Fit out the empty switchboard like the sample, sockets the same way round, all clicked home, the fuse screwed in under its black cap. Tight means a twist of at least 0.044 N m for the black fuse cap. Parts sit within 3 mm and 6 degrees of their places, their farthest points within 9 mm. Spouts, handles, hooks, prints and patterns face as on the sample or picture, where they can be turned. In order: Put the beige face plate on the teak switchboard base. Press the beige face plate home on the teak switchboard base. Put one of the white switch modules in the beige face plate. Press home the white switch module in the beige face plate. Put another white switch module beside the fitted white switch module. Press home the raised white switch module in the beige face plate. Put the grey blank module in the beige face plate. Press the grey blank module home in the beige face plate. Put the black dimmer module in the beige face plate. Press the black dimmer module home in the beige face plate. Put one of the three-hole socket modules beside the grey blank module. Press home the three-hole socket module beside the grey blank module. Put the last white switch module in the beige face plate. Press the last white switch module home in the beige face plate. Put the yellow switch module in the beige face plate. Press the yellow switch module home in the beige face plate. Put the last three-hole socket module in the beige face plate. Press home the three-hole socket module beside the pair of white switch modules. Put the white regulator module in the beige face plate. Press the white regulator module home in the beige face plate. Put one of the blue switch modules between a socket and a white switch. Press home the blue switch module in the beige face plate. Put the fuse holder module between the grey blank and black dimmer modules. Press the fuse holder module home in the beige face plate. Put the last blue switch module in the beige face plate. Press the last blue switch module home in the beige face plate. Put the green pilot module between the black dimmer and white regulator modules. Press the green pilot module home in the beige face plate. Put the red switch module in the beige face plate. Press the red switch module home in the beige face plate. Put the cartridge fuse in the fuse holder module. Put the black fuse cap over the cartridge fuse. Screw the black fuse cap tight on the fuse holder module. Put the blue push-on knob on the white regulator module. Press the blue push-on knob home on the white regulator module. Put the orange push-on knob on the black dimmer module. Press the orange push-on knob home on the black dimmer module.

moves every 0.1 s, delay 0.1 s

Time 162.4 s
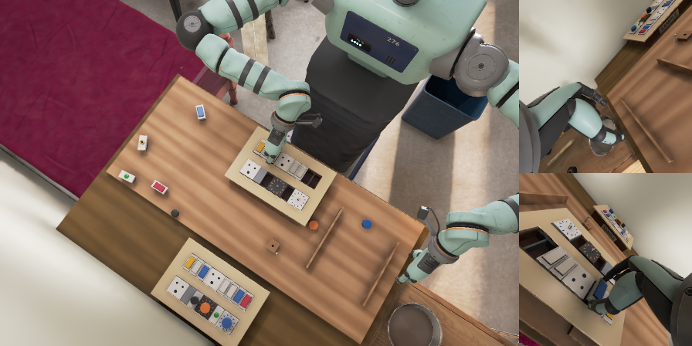C576 R510756323500600500445500416026t513512604i512564605m505538553e461701384 L588737246499600500556500583037t513494604i513427605m505463563e670684294

hold
hold
hold
R500503501
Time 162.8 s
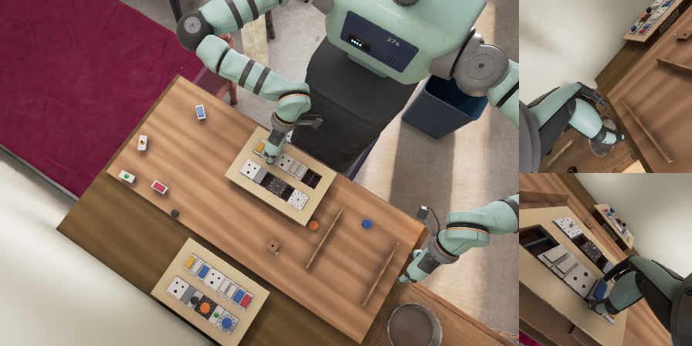C576 R510757323500600500445500416026t513512604i512564605m505538553e461702384 L588737246499600500556500583037t513494604i513427605m505463563e670684294

R499506501t500510499i501490498
R499504502t500503500i500497500
Rt500499500i500501500
Rt500499500i500501500
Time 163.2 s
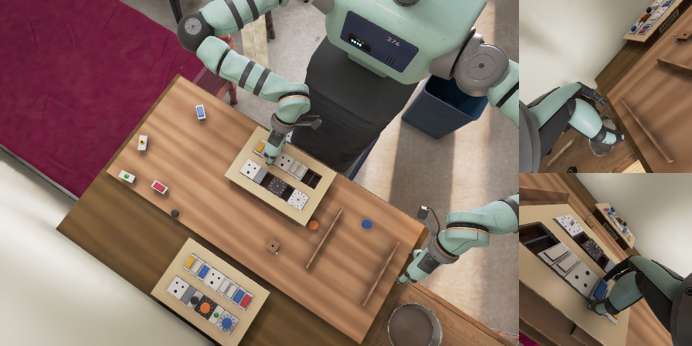C576 R510759323500600499445499416028t513511604i512564605m505538553e461703385 L588737246499600500556501583037t513494604i513427605m505463563e670684294

Rt500498500i500502500
R500499501t500498500i500502500
Rt500494500i500507500m500500501
Ri500509500m500499505
R500497502t500497500i501509500m500498506
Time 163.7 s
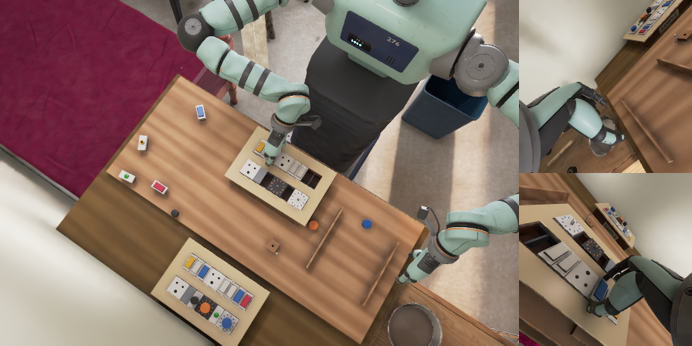C576 R510759323500600500445499416035t513506604i512570605m505538553e461703384 L588737246499600500556500583037t513494604i513427605m505463563e670684294

R500490502i500503500m500499506
R500485502t500504500i500497500m500500506
R501488502t500510500i500490500
R501494502t500512500i500488500
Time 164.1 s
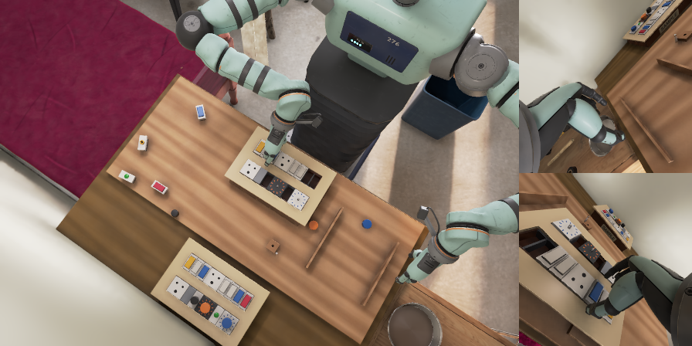C576 R510755324500600499445499416035t513507604i513573605m505536561e461701385 L588737246499600500556500583037t513494604i513427605m505463563e670684294

Rt500511500i500488500
Rt500509500i500488500
Rt500509500i500487500
Rt500510500i500494500
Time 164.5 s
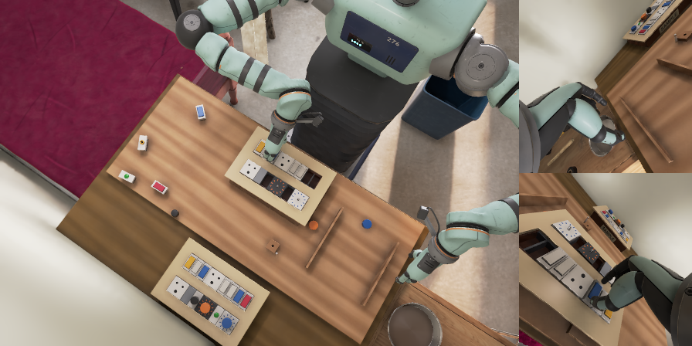C576 R510754324500600500445499416015t513520605i513558606m505536563e461700384 L588737246499600500556500583037t513494604i513427605m505463563e670684294

Rt500502500
Rt500503499i501493498m500500499
Rt500501500i500497500m500501500
Rt500502499i500498499
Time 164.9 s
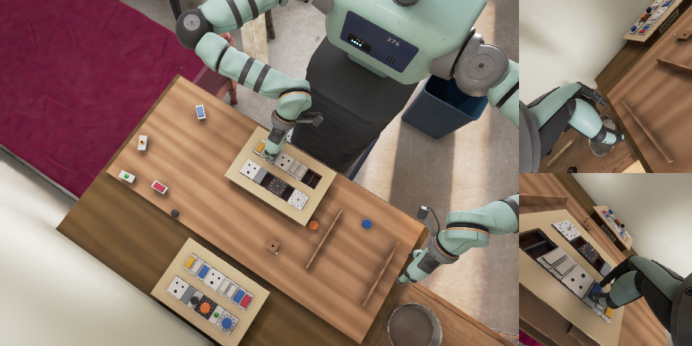C576 R510754324500600500445500416005t513526604i513550605m505536562e461700384 L588737246499600500556500583037t513494604i513427605m505463563e670684294

Rt501507498i501495498m500500499
Rt500501500i500501500m500499500
Rt500502500i500498500m500500499
Rt500505499i501495499m500500498
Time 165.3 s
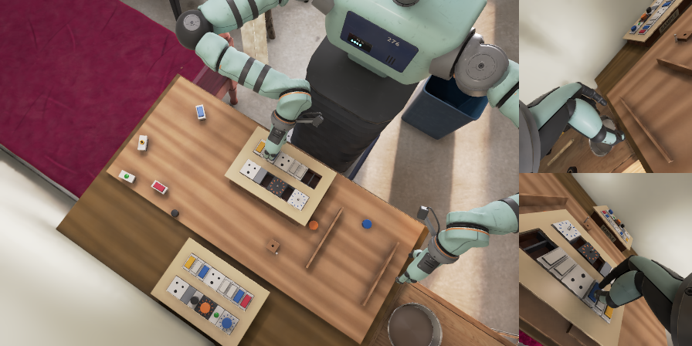C576 R510754324500600500445500416001t513529604i514548604m505536562e461700384 L588737246499600500556500583037t513494604i513427605m505463563e670684294

Rt501509497i502490497m500500497
Rt500498501i500503501m500500501
R500500502i498507502
R500502502t499496502
